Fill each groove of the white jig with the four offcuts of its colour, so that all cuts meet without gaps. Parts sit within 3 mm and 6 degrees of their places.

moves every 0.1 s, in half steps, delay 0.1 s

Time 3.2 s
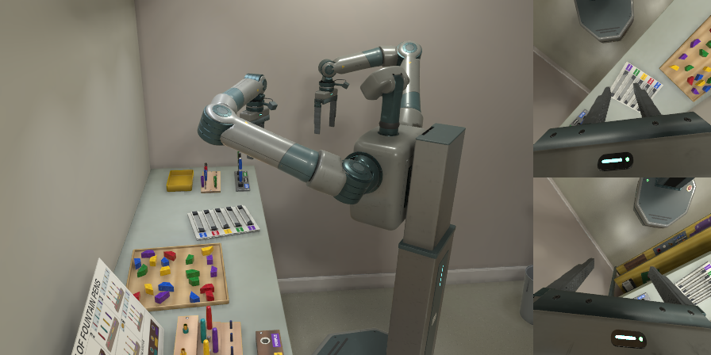C522 R565647754500600500444500417128e649566754 L490646665500600500446500416053e464593585

L442508405500490500500e490522397
L441512402500488500500e495524397
L439516401500488500500e497530398
L439520401500488500500
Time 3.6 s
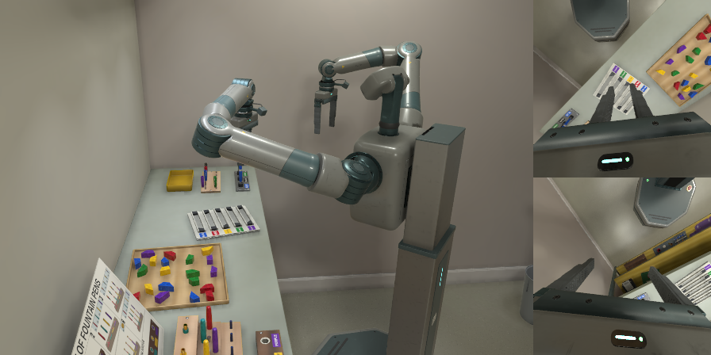C522 R565647754500600500444500417128e649566754 L480647650500600500451500413036e463596568

L439524401499490502500
L441526402499490502500
L440528404499490502500
L440532404498488499500e515540410
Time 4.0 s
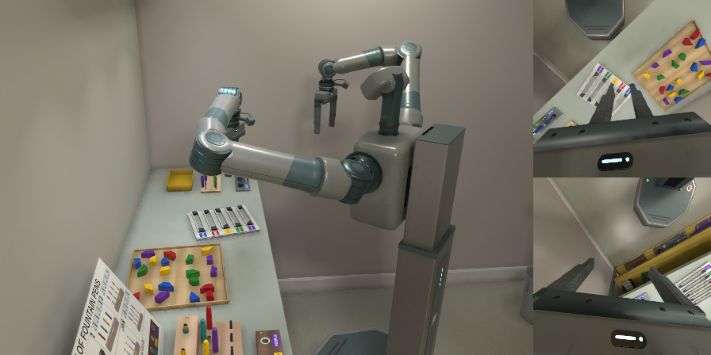C522 R565647754500600500444500417128e649566754 L468652631500600500458500409036e463603550

L441536402498488499500e520540410
L441538402500488500500e524542411
L441540402499490502500e524542418
L440542404499490502500e527542422
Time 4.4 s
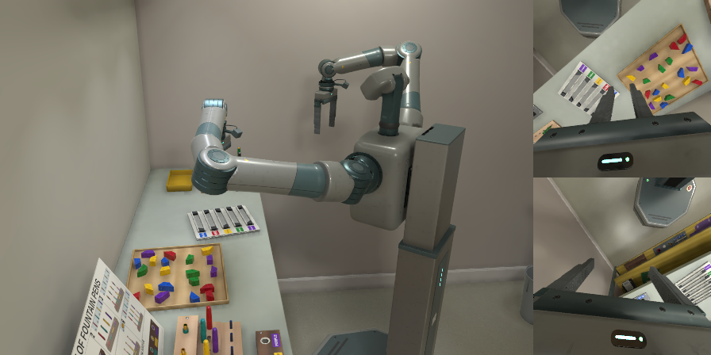C522 R565647754500600500444500417128e649566754 L458658615501600500464501407036e466610535

L440546404499488502500e529540427
L440548404500488500500
L440552404499488502500
L442554405499490502500
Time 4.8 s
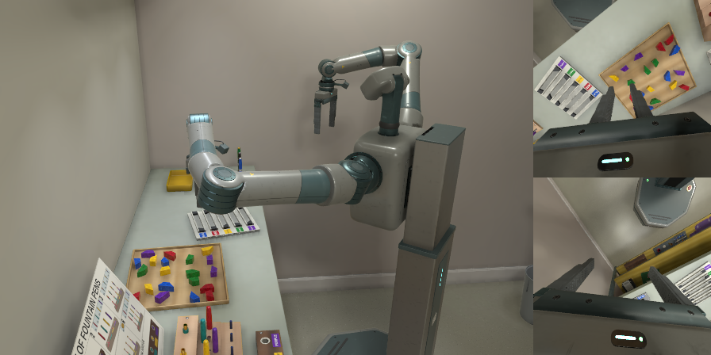C522 R565647754500600500444500417128e649566754 L449665601500600500469500405036e471617521

L443558403499490502500
L442560405499488502500
L441564402499488502500
L440566404499488502500
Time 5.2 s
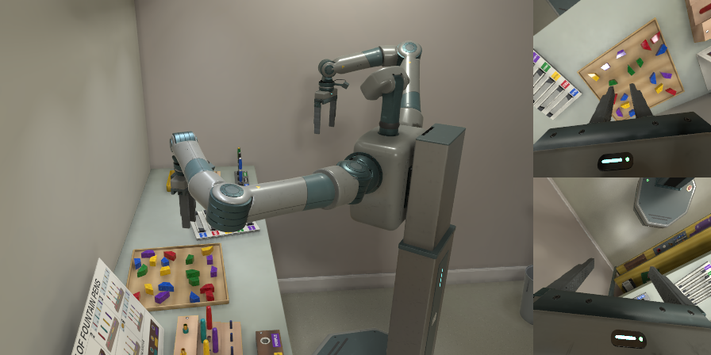C522 R565647754500600500444500417128e649566754 L437677583500600500476500403036e477624510

L440570404500490500500
L442574405500490500500
L448580414499490502500
L457584428499492502500
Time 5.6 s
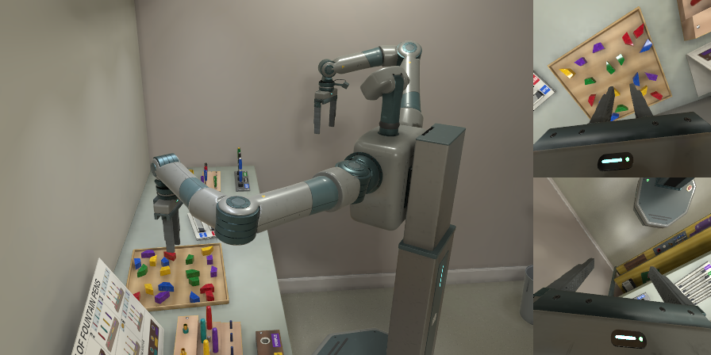C522 R565647754500600500444500417128e649566754 L428687568501600501482501402036e483629504

L468588447499494502500
L480588463499496502500e504512497
L490568479e502508501
L497542492e501504503
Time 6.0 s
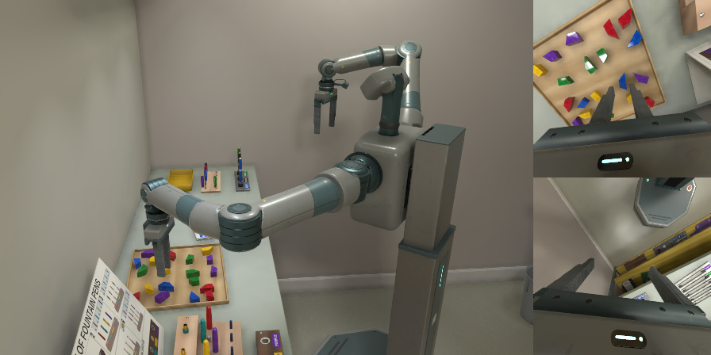C522 R565647754500600500444500417128e649566754 L422704558501600500486500401036e485633501

L501518498e501502503
hold
hold
hold
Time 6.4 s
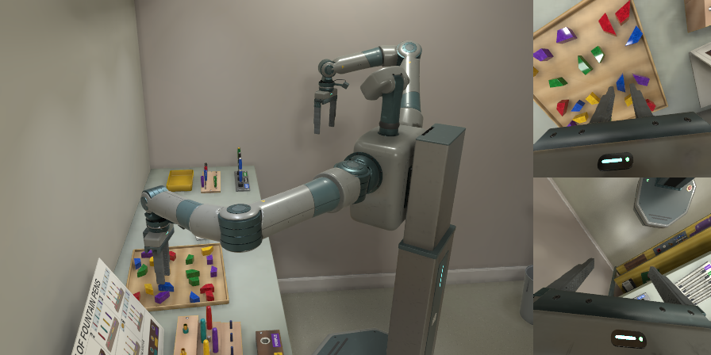C522 R565647754500600500444500417128e649566754 L421708557500600500486500401036e485633501

hold
hold
hold
L504494502
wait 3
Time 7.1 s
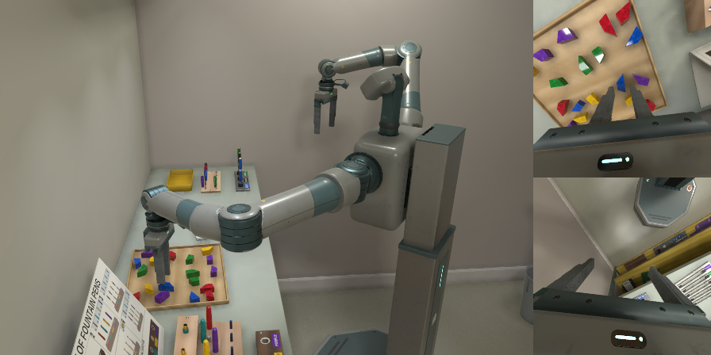C522 R565647754500600500444500417128e649566754 L421708557500600500486500401036e485633501

L502512501
L502526501
L500538500
L500538500
L502528501
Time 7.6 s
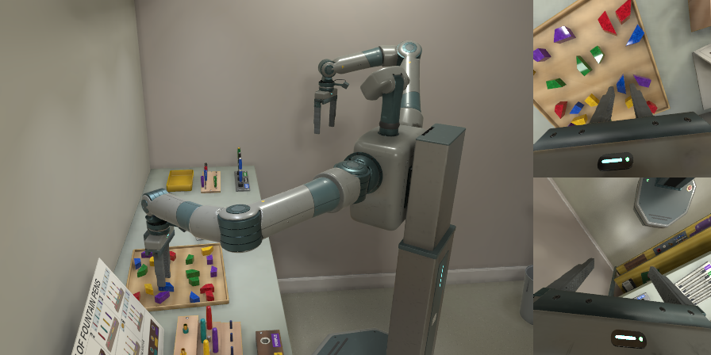C522 R565647754500600500444500417128e649566754 L421712557500600500486500401036e485634501

hold
hold
L502500501
L503498499500500500464
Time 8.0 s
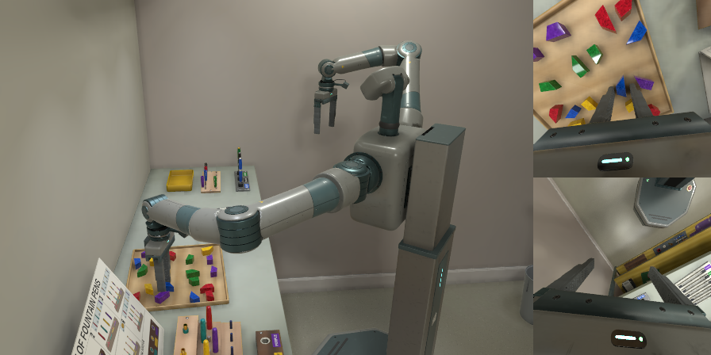C522 R565647754500600500444500417128e649566754 L421715557500600500486500401036e484634502

hold
hold
L502498501
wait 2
L502486501
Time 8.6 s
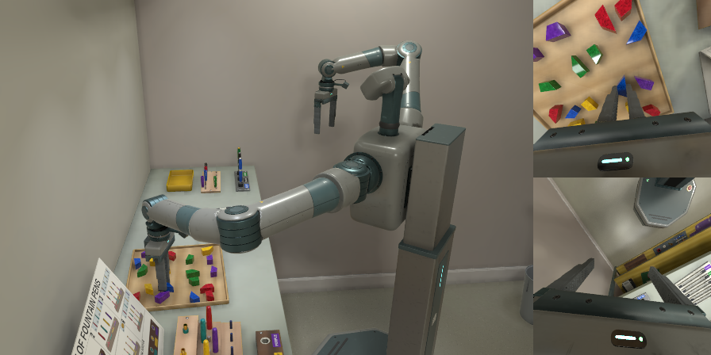C522 R565647754500600500444500417128e649566754 L421716557500600500486500401019e484634502

L503474499
L503458499
L503448504500498500500
L506452521500488500500
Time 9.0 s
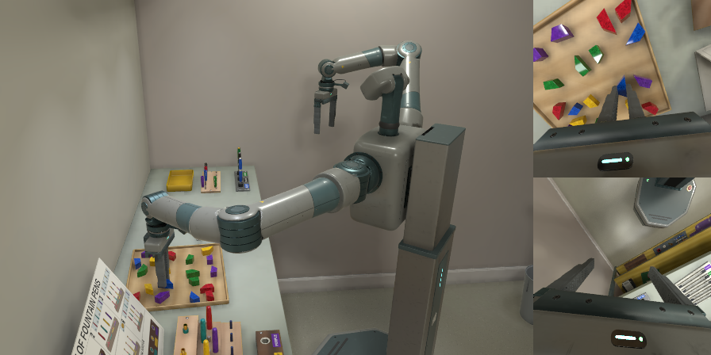C522 R565647754500600500444500417128e649566754 L421711557500600500486500401019e485634501

L508460542500474500500
L513472573500458500500
L516480599500442500500e459484551
L521486620500430500500
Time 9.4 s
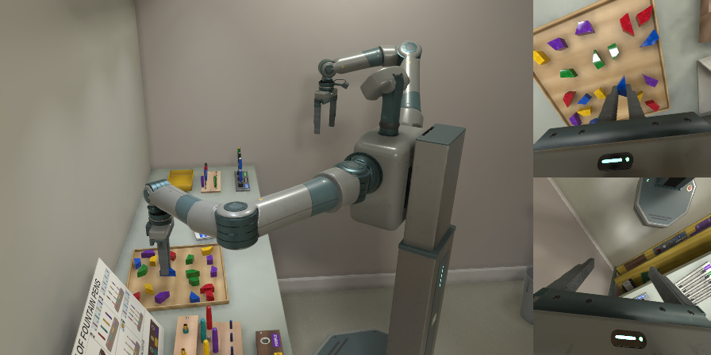C522 R565647754500600500444500417128e649566754 L422705565500600500503500400019e483633503

L522488633500422500500
L525490639500418500500
L523492643500416500500
L524492641502416501500
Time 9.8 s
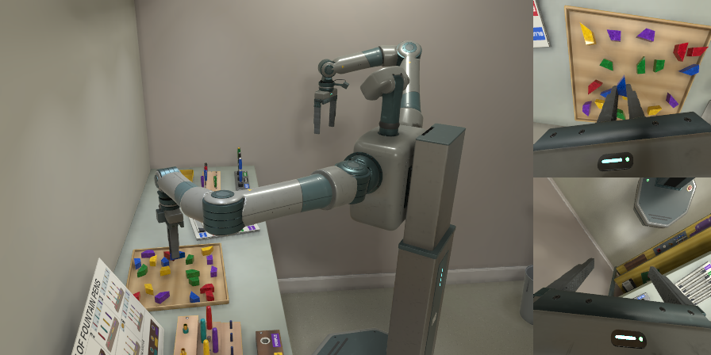C522 R565647754500600500444500417128e649566754 L425704584500600500540500409019e474630515

L524494641502416501500e448490601
L524494641502416501500e452486608
L523494643502414501500
L523494643502414501500
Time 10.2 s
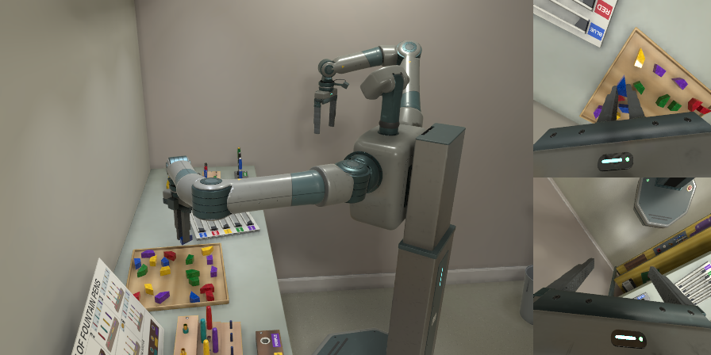C522 R565647754500600500444500417128e649565754 L429703611500600499582500443019e465628532

L523494643502414501500
L524494641502416501500
L523496638502418501500e477492629
L521498624502426501500
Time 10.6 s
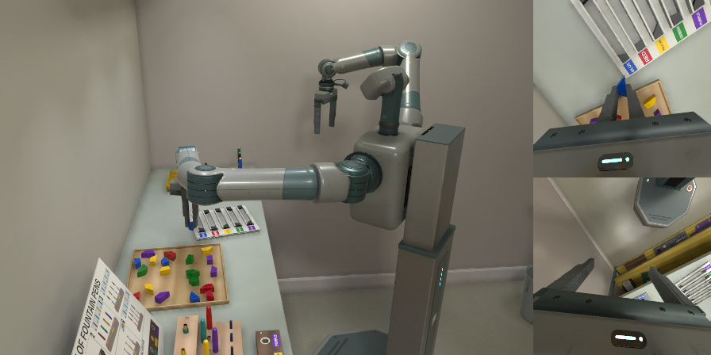C522 R565647754500600500444500417128e649566754 L432703636500600500599500490019e458627552

L519502607502436501500
L513506578502452501500
L510512552502468501500
L505516527502482501500
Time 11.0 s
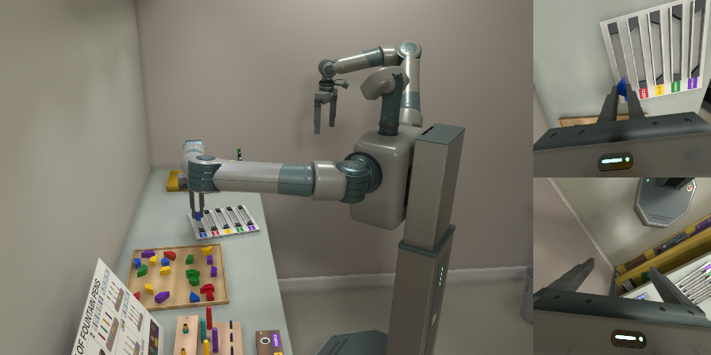C522 R565647755500600500444500417128e649566754 L435703653500600500597500525019e456626570

L504516511
L502510501
hold
hold
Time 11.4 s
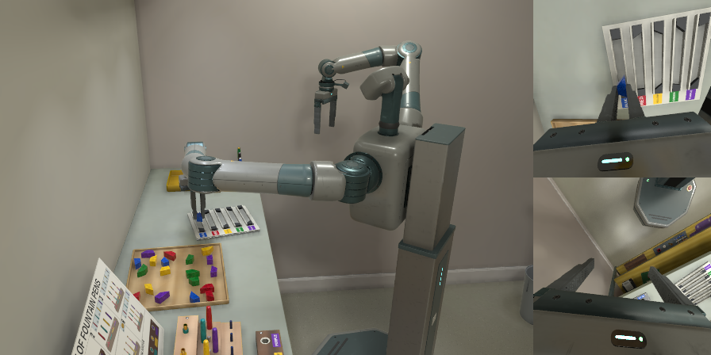C522 R565647754500600500444500417128e649566754 L436706656500600500595500530019e456628573

hold
L501498498
hold
L499500497
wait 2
L502498496
hold
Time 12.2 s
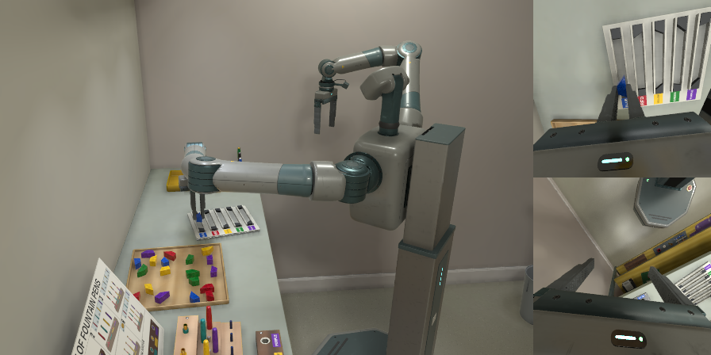C522 R565647754500600500444500417128e649566754 L435706655500600500595500530019e456628573

hold
hold
L502506496
L504516493
L504526493
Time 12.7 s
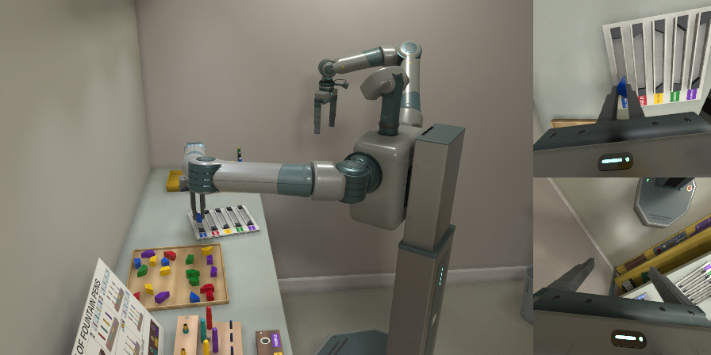C522 R565647754500600500444500417128e649566754 L435707655500600500595500530019e456628573

L503528495
L502528496
L502524496
L503518495
